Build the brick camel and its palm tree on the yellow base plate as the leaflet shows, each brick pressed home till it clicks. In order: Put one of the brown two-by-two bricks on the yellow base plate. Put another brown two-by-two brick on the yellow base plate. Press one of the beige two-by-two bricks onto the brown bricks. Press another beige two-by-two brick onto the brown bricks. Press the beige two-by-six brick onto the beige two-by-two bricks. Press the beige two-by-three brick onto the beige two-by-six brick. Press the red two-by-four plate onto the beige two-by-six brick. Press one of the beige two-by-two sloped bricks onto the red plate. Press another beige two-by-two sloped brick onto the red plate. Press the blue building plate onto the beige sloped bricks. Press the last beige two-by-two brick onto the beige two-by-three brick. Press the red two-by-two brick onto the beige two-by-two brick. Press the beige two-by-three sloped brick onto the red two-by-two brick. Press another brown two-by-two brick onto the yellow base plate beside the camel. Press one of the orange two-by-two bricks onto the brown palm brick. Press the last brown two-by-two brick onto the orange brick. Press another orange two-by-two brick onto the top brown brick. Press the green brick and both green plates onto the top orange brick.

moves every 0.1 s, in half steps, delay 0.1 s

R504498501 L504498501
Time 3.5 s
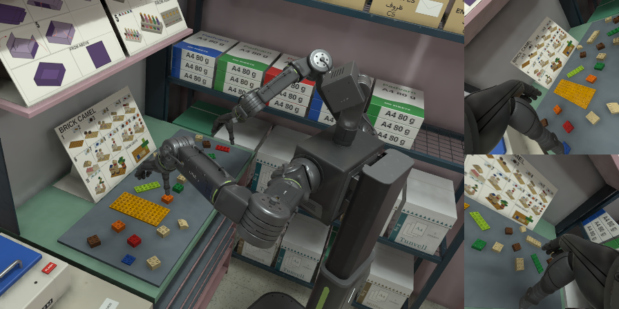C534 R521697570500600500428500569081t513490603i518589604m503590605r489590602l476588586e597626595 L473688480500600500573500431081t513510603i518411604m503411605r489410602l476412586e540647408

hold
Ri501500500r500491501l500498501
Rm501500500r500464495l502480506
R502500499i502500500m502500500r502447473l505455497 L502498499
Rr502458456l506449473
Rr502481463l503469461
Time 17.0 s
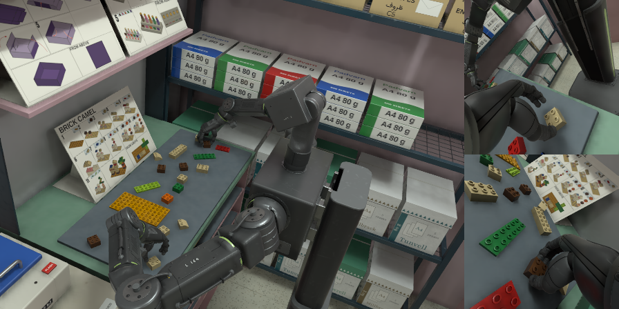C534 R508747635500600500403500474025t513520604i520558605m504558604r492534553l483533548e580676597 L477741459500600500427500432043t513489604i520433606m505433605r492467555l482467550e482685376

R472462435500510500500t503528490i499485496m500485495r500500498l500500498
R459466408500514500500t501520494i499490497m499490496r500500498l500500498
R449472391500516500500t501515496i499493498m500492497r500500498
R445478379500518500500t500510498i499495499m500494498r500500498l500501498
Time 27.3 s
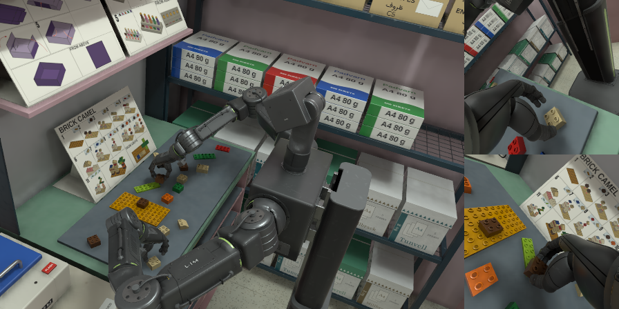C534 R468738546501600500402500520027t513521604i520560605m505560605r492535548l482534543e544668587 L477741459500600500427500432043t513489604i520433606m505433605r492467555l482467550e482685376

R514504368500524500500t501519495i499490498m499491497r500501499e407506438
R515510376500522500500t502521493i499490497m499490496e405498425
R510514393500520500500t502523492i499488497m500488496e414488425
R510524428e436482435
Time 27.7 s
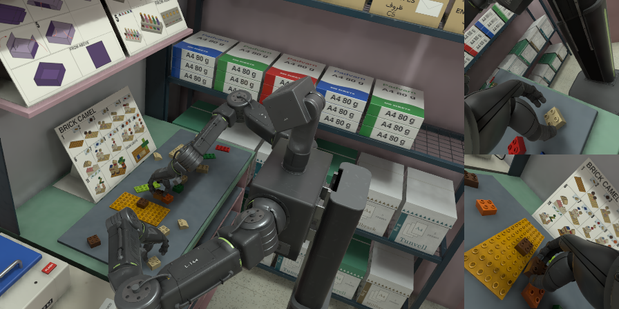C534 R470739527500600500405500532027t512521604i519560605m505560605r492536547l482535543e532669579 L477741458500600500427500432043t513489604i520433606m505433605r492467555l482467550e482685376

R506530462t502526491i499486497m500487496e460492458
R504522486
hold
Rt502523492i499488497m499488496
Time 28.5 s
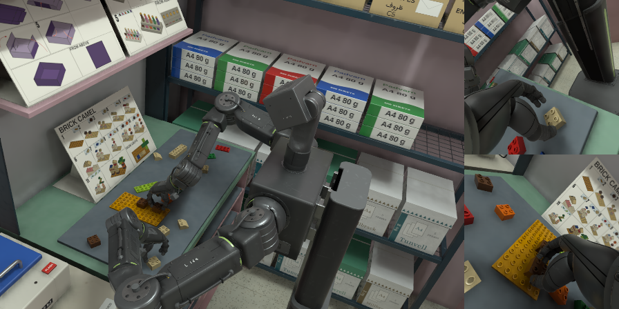C534 R471744517500600500407500537026t512521604i520560605m505560605r492536547l482535543e523667570 L477741458500600500427500432043t513489604i520433606m505433605r492467555l482467550e482684376

R503502501500506500500t502517495i499491498m500491497
R503504501t502520494i499490498m500490497
R503504501t502522493i499489497m500489496
R503504501t502523492i499488497m500488496
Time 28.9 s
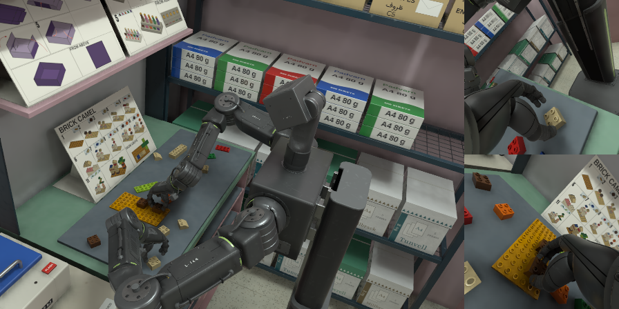C534 R471744517501600500408500539027t513521604i520560605m505560605r492536547l482535543e523668570 L477741458500600500427500432043t513489604i520433606m505433605r492467555l482467550e482684376

R503506501
R503510501m499488496
R503514501
R503516501
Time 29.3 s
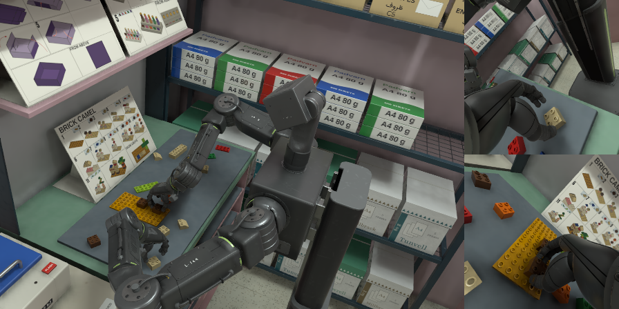C534 R471745517500600500408500540026t513521604i520559605m506560605r492536547l482535543e523669570 L477741458500600500427500432043t513489604i520433606m505433605r492467555l482467550e482684376

R504520502
R504522502
hold
Rt503527491i498487497m500487496
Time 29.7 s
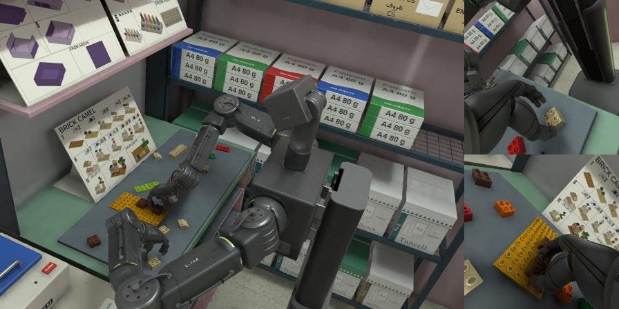C534 R471746517500600500408500539026t512521604i520559605m505559605r492536547l482535543e523670570 L477741458500600500427500432043t513489604i520433606m505433605r492467555l482467550e482684376

R504516502499502498500t503528490i498486497
Rt503529489i498486496m500486495
hold
R504514502t502522494i499490498m499490497
R504510502t501508499i500497500m499496500
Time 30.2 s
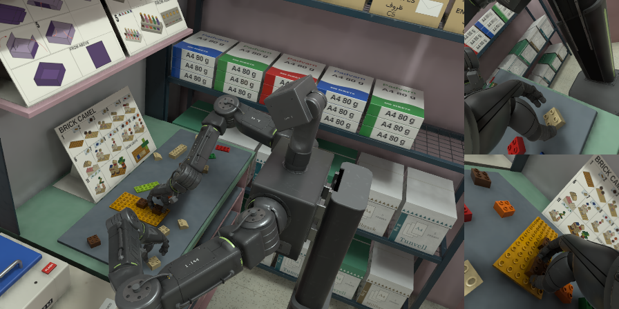C534 R471747517500600500408500540026t512521604i520559605m506559604r492536547l482535543e523670570 L477741458500600500427500432043t513489604i520433606m505433605r492467555l482467550e482685376

R504506502t500499500i500501500m500500501
R504502502t500499500i500501500m500501500
R504496502t500499500i500502500m500502500
R503492501t500498499i500503500m500502499
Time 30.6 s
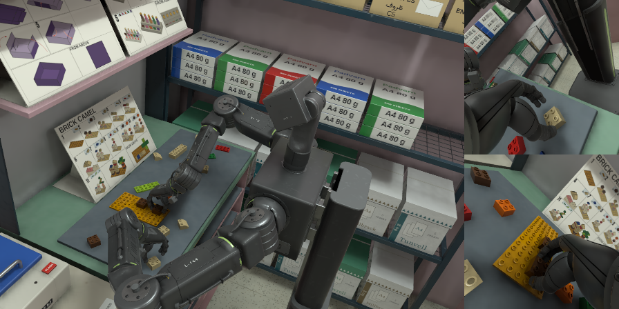C534 R471747517500600500408501540030t512518604i520560605m506561605r492536547l482535543e523670570 L476741458500600500427500432043t513489604i520433606m505433605r492467555l482467550e482685376

R503488501t500494500i500506500m500505500r500499501l500500501
R503478501t500493500i500506500m500506500r500498503e499478498
R505468504i500504500r500499505l501498504e502460499 Le498504504
R513462527m500502500r500499504l501497504e517446513
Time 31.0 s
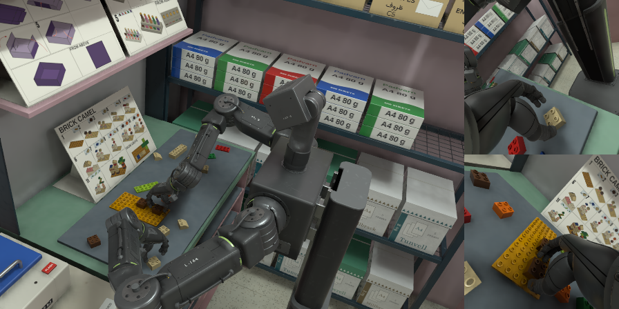C534 R471745517500600500408500540042t512513604i520567605m506567605r492534549l481535544e523669570 L477740458500600500427500432043t513489604i520433606m505433605r492467555l482467550e482684376

R521462557500502500500l500499504e540450535
R533468590500504500500r500500502l500500503
R540476611500504500500r500500502
R545484624500504500500
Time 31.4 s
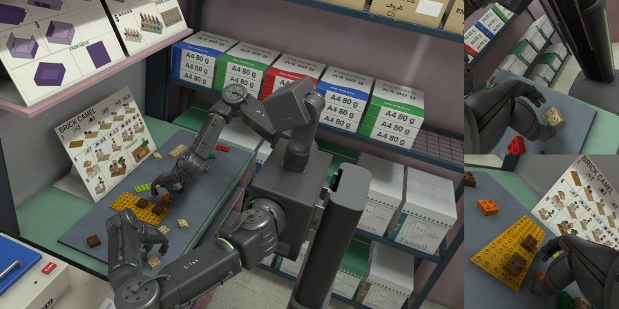C534 R474739527500600500409500541044t512511604i520567605m506568605r492534553l482533549e529661575 L477741458500600500427500432043t513489604i520433606m505433605r492467555l482467550e482685376

R544490627500504500500r500500502l500500501
R544494627500506500500
R543498625e618526557
R542504614500506500500e615536549
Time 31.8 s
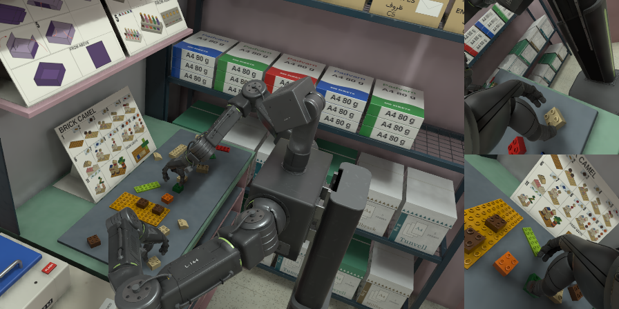C534 R482737551500600499410500544044t512511604i520567605m506568605r492534555l482533550e552661591 L477741459500600500427500432043t513489604i520433606m505433605r492467555l482467550e482685376

R537510601
R528520574
R517522546
R509518520
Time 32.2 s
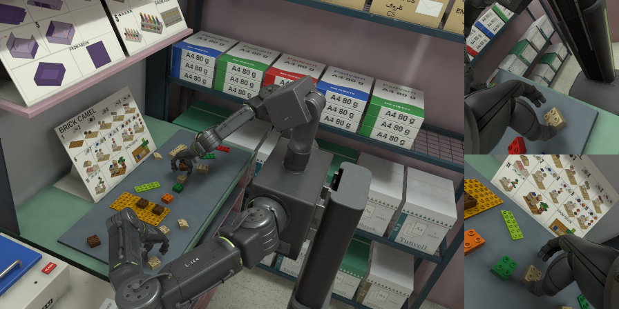C534 R487739565500600499411500545044t512511604i520567605m506568605r492534555l482533550e564665595 L477740459500600500427500432043t513489604i520433606m505433605r492467555l482467550e482685376

hold
hold
hold
hold
hold
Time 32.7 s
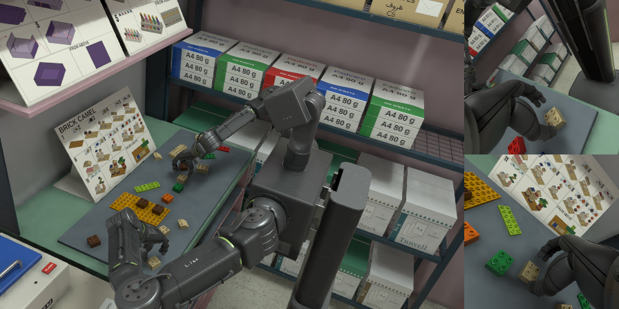C534 R487741567500600499411500546044t512511604i520567605m506568605r492534555l482533550e566667596 L477741459500600500427500432043t513489604i520433606m505433605r492467555l482467550e482685376

hold
R501500497
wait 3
R501514502
R502528503503500501500t501503500i500497500m500498500
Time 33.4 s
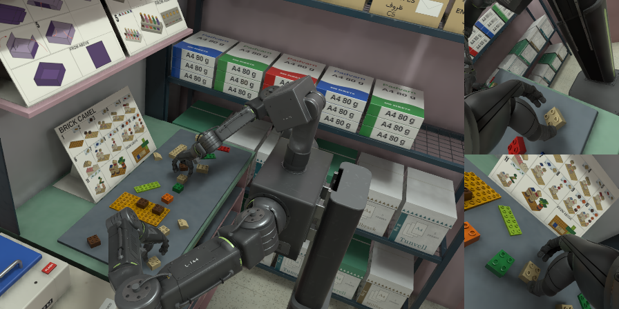C534 R487741566500600499411500546044t512511604i520567605m506568605r492534555l482533550e566667596 L477741459500600500427500432043t513489604i520433606m505433605r492467555l482467550e482685376

R502534503t501509500i500492500m500492500
R501530502t501505500i500498500m500498500
R502522499t501518497i499492499m500492498r500500499l501500499
R502512499t500502500i500496500m500497500r500500501l501500500
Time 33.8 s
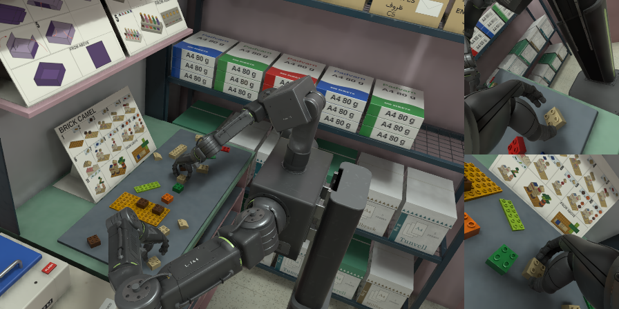C534 R487747567500600501411500546030t513520604i520562605m506562605r492534555l482533550e564670595 L477741459500600500427500432043t513489604i520433606m505433605r492467555l482467550e482685376

R502506499t499497501i500499501m500499501r500500501
Rt501514497i499493499m499494499r500500499
R502504499t503532488i498485496m499486495r500500497l500500498e498510501
R502500499t505541479i498479492m499480491e503510501
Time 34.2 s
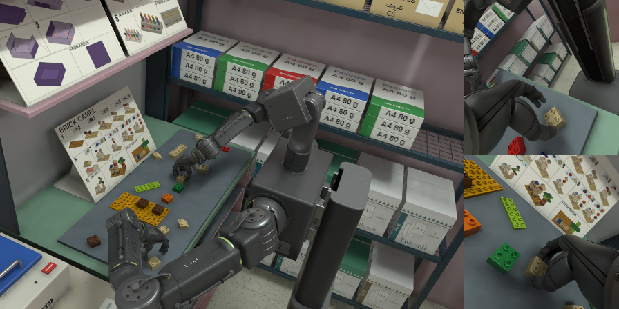C534 R487748567500600500411500546027t513520604i519560605m505560605r492534555l483533550e564670595 L477741459500600500427500432043t513489604i520433606m505433605r492467555l482467550e482685376

R502486499t505538481i498480493m500482492r500500498l500500498e508506502
R502470499i498478493m499480492r500500498l500500498e507492501
R495450491t504534484i498480494m499482493r500500498e505482502
R486436476t503529488i499483495m499485495r500500498l500500498e489476497
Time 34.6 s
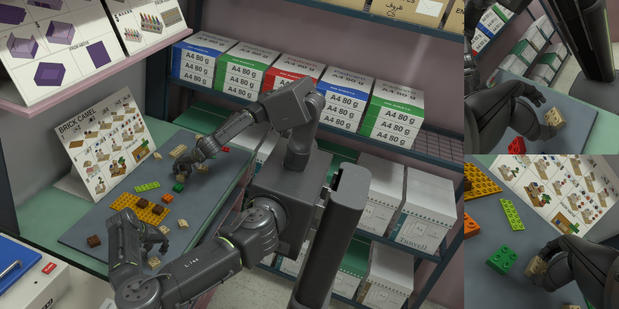C534 R487745567500600501411500546025t513522604i519560605m504560605r492534552l482533547e565671596 L477741459500600500427500432043t513489604i520433606m505433605r492467555l482467550e482685376

R467436450500498500500t502524491i499486496m501488496r500500498e456474488
R449446426500496500500t501520494i500489497m500490497r500500498l500501498e423472477
R436462408500494500500t501516496i499491498m500492498r500500498e400476465
R428476398500494500500t501514496i499492498m500493498r500501498l500501498e386476452
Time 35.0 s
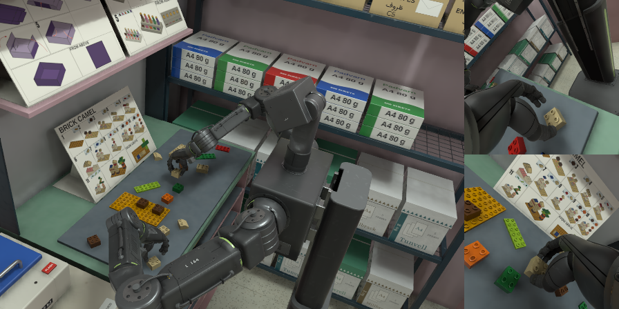C534 R481735558500600501410500544026t512521604i520560605m505560605r492534549l482534545e560667594 L477740459500600500427500432043t513489604i520433606m505433605r492467555l482467550e482685376

R427486396500494500500t501514496e384480442
R428490394l500501499e386490434
R429498395498494501500t502520494i499490498m499490497r499501499e396500430
R430504397t503527490i499486496m499487495e402508425
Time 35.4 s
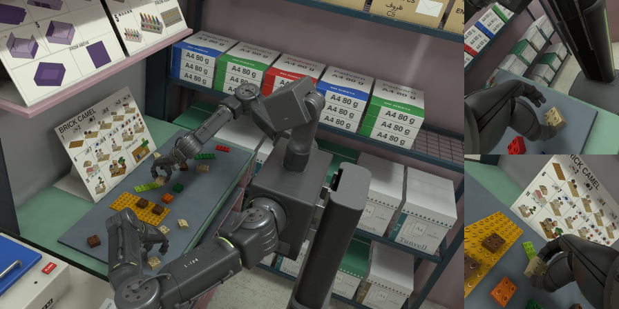C534 R468733541500600501409500542027t512521604i520560605m506560605r492535548l482535543e541663585 L477741459500600500427500432043t513489604i520433606m505433605r492467555l482467550e482685376

R438512407499494503500t503529489i499485496m499486495
R448520421m500486495r500501500
R466528448
R482530473t503527490i498486496
